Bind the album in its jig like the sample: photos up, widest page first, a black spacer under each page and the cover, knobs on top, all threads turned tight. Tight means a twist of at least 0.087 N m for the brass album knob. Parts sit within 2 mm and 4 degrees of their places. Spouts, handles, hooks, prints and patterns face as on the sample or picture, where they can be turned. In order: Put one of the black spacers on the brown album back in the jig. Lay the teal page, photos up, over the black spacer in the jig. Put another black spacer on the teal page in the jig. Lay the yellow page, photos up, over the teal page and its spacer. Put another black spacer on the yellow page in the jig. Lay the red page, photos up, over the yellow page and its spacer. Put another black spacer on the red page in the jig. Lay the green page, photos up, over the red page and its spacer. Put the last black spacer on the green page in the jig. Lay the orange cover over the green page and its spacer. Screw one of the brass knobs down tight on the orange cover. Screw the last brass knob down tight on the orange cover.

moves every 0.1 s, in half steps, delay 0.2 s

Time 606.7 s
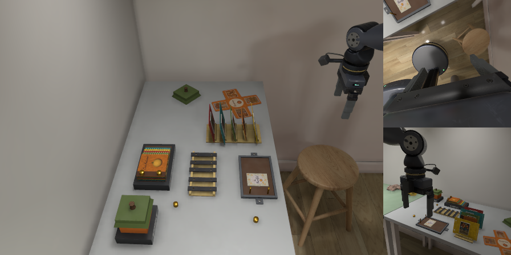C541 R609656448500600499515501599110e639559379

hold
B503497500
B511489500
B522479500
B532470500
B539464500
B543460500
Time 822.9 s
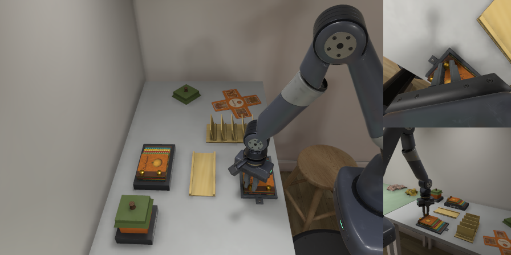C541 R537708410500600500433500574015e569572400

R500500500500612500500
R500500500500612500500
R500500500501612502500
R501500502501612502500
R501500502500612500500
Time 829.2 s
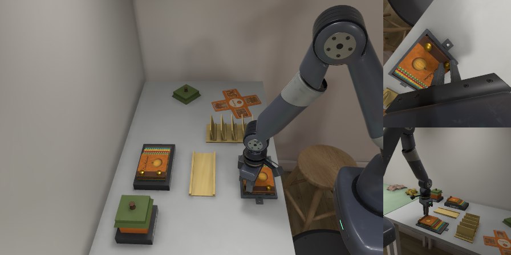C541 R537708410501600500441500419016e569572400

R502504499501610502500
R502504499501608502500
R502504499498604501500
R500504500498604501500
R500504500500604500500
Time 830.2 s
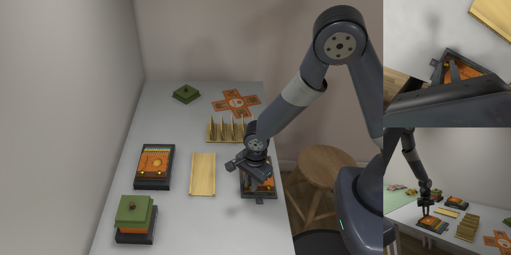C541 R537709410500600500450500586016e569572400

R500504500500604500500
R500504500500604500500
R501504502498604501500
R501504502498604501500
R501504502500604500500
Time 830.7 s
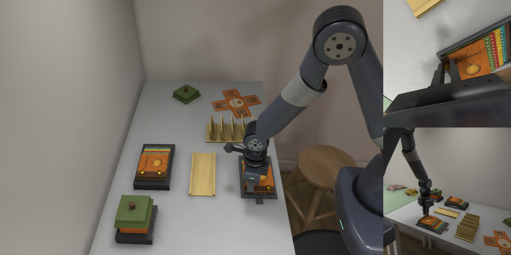C541 R537709410500600500542500591016e569572400

R501504502500604500500
R501504502500604500500
R501504502500604500500
R501504502500604500500
R503504501500604500500
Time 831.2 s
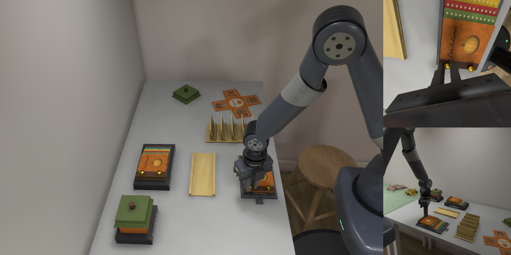C541 R537709410500600499599500517016e569572400

R503504501500604500500
R503504501500604500500
R503504501500604500500
R503504501500604500500
R503502501500606500500
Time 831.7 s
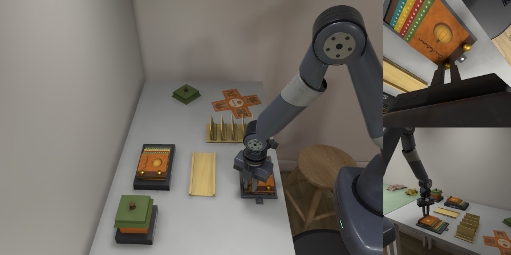C541 R536709410500600500570500429016e569572400

R503502501500604500500
R500502500500596500500
R500502500500562500500
R501502502500524500500
hold
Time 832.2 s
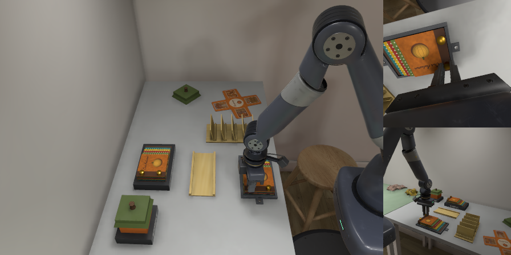C541 R537709410500600500494500400015e569572400

hold
R501502502500500500510
R501502502500500500506
hold
hold
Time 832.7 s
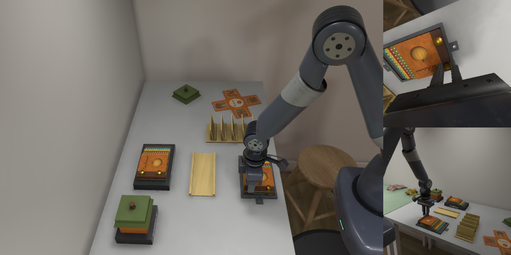C541 R537709410500600500492500400021e568573400

R502498499500492500500
R502498499500452500500
R502498499500412500500
R502500499500392500500
R500498500500388500500
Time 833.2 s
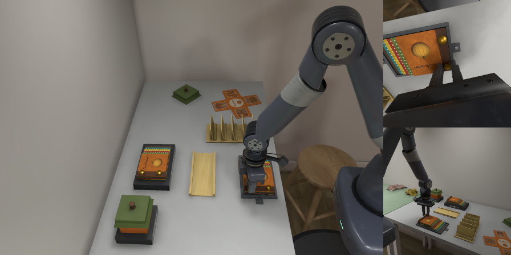C541 R537709410500600500525500403021e568573400

R500498500500388500500
R501498502500386500500
R503498501500388500500
R502498499500388500500
R502498499500388500500
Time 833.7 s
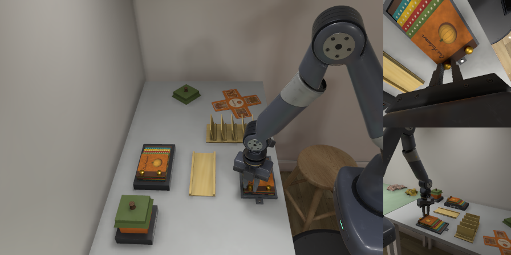C541 R537709410501600500596499474021e569572400

R500500500500388500497
R501498502500388500500
R502498499500394500500
R502498499500434500500
hold
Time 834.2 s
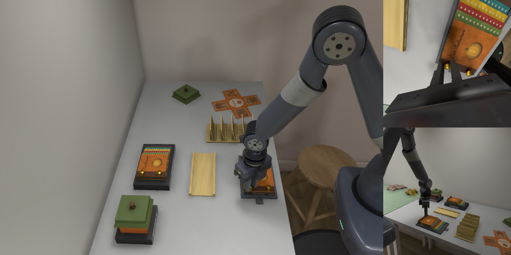C541 R536709410500600500578500562018e569572400

hold
R501500502500500500482
hold
hold
hold
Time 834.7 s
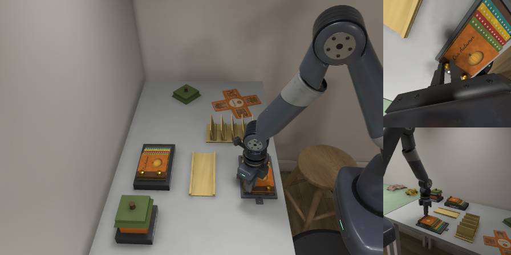C541 R537708410501600500565500576015e569572400

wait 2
R501500502501546502500
R501502502501594502500
R503504501500612500500
R502504499498612501500
R502504499498604501500
R502504499500596500500
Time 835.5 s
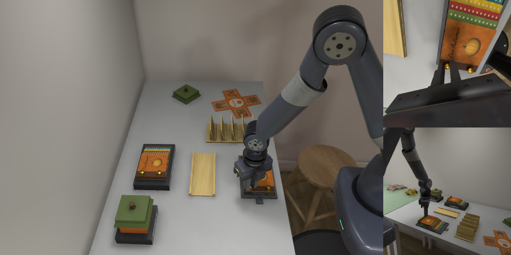C541 R536709410500600500597500522015e569572400

R502504499500592500500
R502504499500592500500
R502504499498590501500
R502504499498590501500
R502504499500592500500
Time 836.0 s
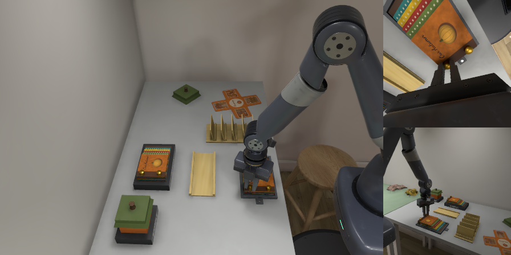C541 R537709410500600500579500439015e569572400

R502504499500592500500
R500504500500592500500
R503504501500586500500
R503502501500554500500
R503502501500520500500
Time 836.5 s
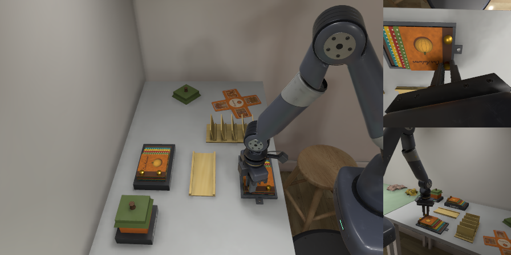C541 R537709410500600500508500400016e569572400

hold
hold
R500502500500500500510
hold
hold
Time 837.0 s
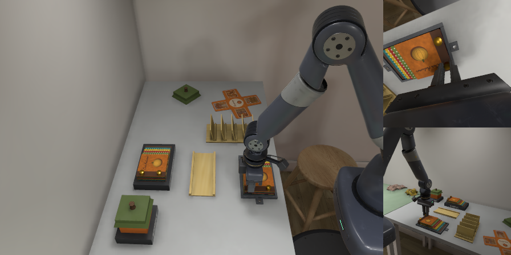C541 R537709410500600500492500400015e569572400

hold
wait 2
R503492501
R503480501
R503460501
R500442500
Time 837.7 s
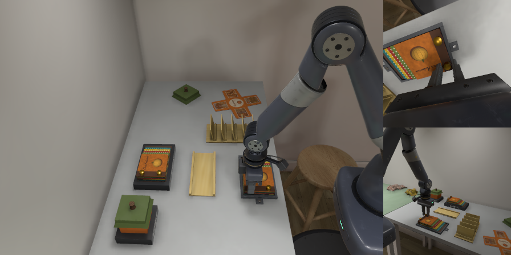C541 R537708410500600500492500400025e570572400

R502428499
R502424499
R500438500
R500460500
R501482502
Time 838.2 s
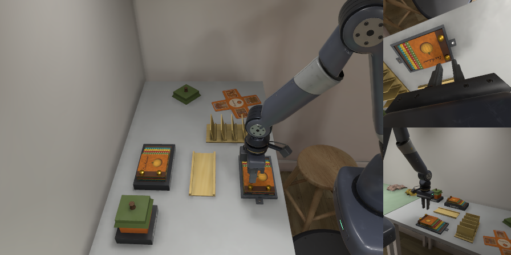C541 R537691410500600500492500400025e583562396

hold
hold
hold
hold
hold
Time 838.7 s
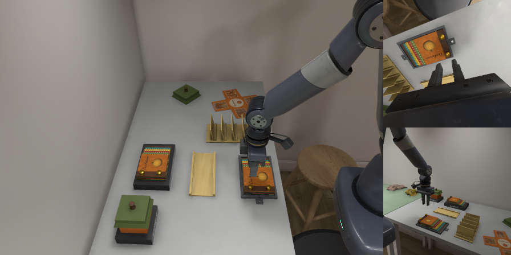C541 R537688410500600500492500400025e585561396

R500500500
hold
hold
R502500499
hold
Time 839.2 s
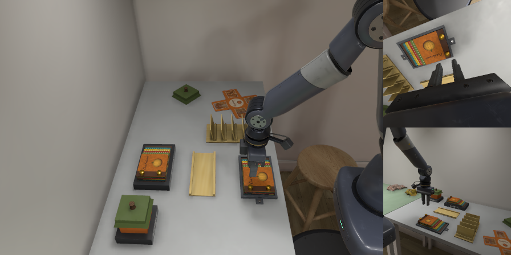C541 R536688410500600500492500400025e585562396

hold
hold
hold
hold
hold
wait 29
done
